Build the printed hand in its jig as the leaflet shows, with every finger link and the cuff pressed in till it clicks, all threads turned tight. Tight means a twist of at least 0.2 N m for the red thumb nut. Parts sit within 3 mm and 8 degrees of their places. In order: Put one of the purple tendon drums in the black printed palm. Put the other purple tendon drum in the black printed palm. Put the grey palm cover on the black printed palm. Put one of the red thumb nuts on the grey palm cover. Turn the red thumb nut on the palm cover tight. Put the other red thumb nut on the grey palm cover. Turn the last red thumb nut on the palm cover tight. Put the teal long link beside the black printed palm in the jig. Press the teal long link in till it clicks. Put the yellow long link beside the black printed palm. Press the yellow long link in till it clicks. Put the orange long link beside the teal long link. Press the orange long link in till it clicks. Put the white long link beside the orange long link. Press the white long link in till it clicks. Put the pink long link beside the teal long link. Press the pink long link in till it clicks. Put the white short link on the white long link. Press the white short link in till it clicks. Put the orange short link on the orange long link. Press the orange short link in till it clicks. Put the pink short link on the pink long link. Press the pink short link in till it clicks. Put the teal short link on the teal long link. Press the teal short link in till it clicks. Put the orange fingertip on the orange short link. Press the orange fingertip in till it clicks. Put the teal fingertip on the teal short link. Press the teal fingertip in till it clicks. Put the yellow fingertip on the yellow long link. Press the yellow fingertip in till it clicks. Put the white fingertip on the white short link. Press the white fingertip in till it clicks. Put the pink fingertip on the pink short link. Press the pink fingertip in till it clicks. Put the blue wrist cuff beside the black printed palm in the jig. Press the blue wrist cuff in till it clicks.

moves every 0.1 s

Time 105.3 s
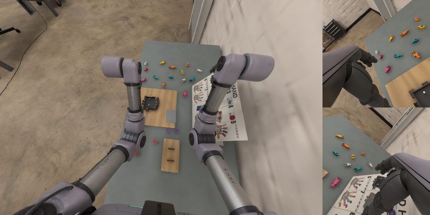C566 R569609336500600500512500599096t515488623i526605624m505606625r484606622l460602603e546622266 L466624350500600500489500401096t515512623i526395624m505394625r484394622l460398603e470628267

hold
R500499500 L500499500
R500495500e500495500 L500495500e500495500
R500490500e500490500 L500490500e500489500
R500484500e500484499 L500484500e500484499
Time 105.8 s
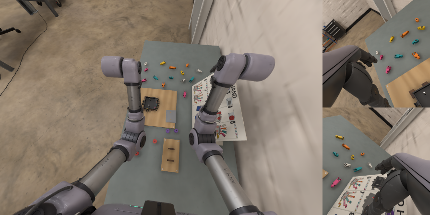C566 R569609336500600500512500599096t515488623i526605624m505606625r484606622l460602603e546622266 L466624350500600500489500401096t515512623i526395624m505394625r484394622l460398603e470627267

R500481500e500481500 L500481500e500481499
R500476500e500477501 L500476500e500477501
R500473501e500475503 L500473500e501476503
R500475500e500477502 L500475500e500477502
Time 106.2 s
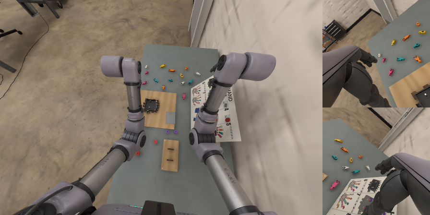C566 R569608336500600500512500599096t515488623i526605624m505606625r484606622l460602603e546621267 L466623350500600500489500401096t515512623i526395624m505394625r484394622l460398603e471627268

R500478500e500478500 L500478500e500478501
R500478500e500478500 L500478500e500478500
R500478500e500478500 L500478500e500478500
R500479500e500479499 L500478501e500478500
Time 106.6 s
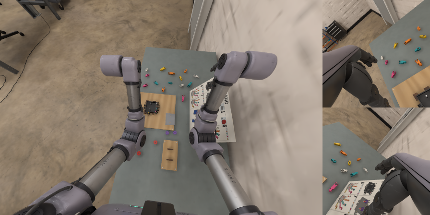C566 R569607336500600500512500599096t515488623i526605624m505606625r484606622l460602603e546621267 L466622350500600500489500401096t515512623i526395624m505394625r484394622l460398603e471627268

R500479500e500479499 L500479500e500479500
R500478500e500478501 L500478500e500478500
R500479500e500479500 L500479500e500479500
R500478500e500479500 L500479500e500479500
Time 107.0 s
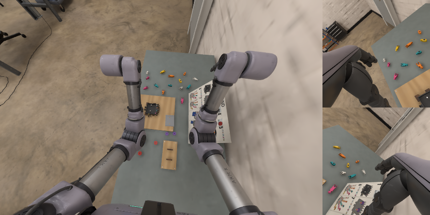C566 R569607336500600500512500599096t515488623i526605624m505606625r484606622l460602603e546621267 L466622350500600500489500401096t515512623i526395624m505394625r484394622l460398603e471627268

R500480500e500480500 L500481500e500480499
R500479500e500479500 L500479500e500479500
R500479500e500479500 L500479500e500479500
R500479500e500479500 L500479500e500479500
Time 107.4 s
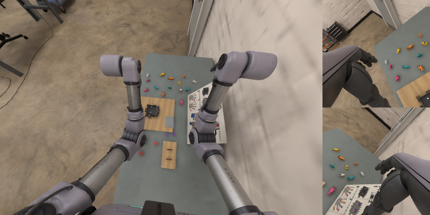C566 R569607336500600500512500599096t515488623i526605624m505606625r484606622l460602603e546621267 L466622350500600500489500401096t515512623i526395624m505394625r484394622l460398603e471627268

R500480500e500480499 L500480500e500479500
R500479500e500479500 L500479500e500479500
R500479500e500479500 L500479500e500479500
R500479500e500479500 L500478500e500478500
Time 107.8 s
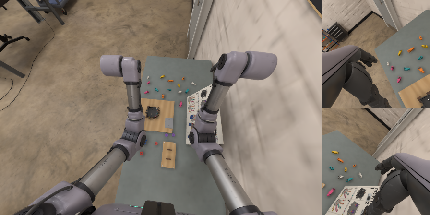C566 R569607336500600500512500599096t515488623i526605624m505606625r484606622l460602603e546621267 L466622350500600500489500401096t515512623i526395624m505394625r484394622l460398603e471627268

R500479500e500479499 L500479500e500479500
R500481500e500480499 L500481500e500480499
R500483500e500481498 L500483500e500481498
R500489500e500486497 L500488500e500485497
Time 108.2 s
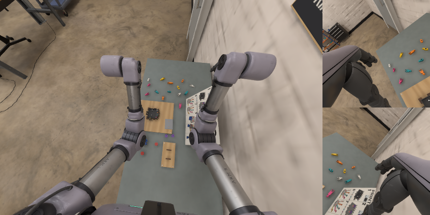C566 R569608336500600500512500599096t515488623i526605624m505606625r484606622l460602603e546621267 L466623350500600500489500401096t515512623i526395624m505394625r484394622l460398603e470627268

R500493500e500492498 L500494500e500491498
hold
hold
hold
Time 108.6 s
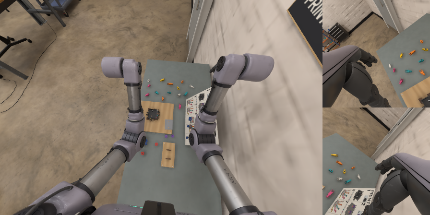C566 R569609336500600500512500599096t515488623i526605624m505606625r484606622l460602603e546622266 L466624350500600500489500401096t515512623i526395624m505394625r484394622l460398603e470628267

hold
R500500500
hold
Lm500512501r501507501l500501500
Lm500543488r503533498l504518506
Li500501500m500559464r505561474l510548499
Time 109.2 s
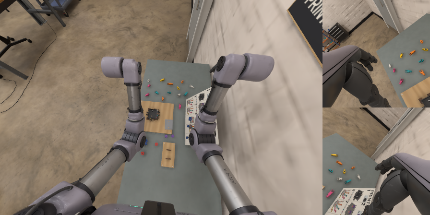C566 R569609336500600500512500599096t515488623i526605624m505606625r484606622l460602603e546622266 L466624350500600500489500401089t515512623i526395624m505422621r486414622l462408607e470628267

Lm500546454r504556453l512562474
Lm500522464r502532449l508544454
Lr500509471l503518458
Lm500502493
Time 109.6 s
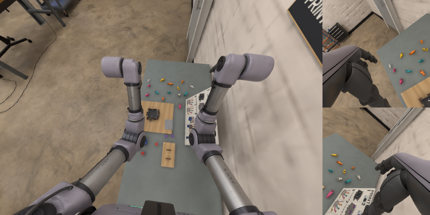C566 R569609336500600500512500599096t515488623i526605624m505606625r484606622l460602603e546622266 L466624350500600500489500401071t515512623i526396624m505457578r489461570l473463564e470628267

Lm500500495r500500495l500500493
R500503497 L499504500t500497501i499507501
R500511490500498500500 L497514500500499500500t500494501i499511501
R500523481500496500500 L493527499500498500500t500491501i499513501
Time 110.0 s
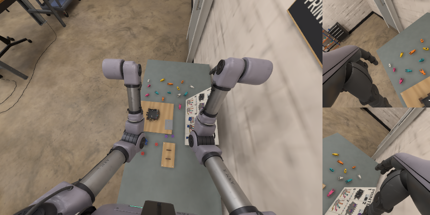C566 R569612334500600500510500600096t515488623i526605624m505606625r484606622l460602603e546624264 L465628351500600500489500401063t515508624i525404626m505456574r489460566l473463560e470629266

R501535471500495500500 L490541499500497500500t500489500i499511500
R500542466500494500500 L488550499500497500500t500489500i499511500
R500544463500493500500 L487554499500497500500t500489500i499511500
R500543464500493500500 L487552499501496500500t500489500i499511500
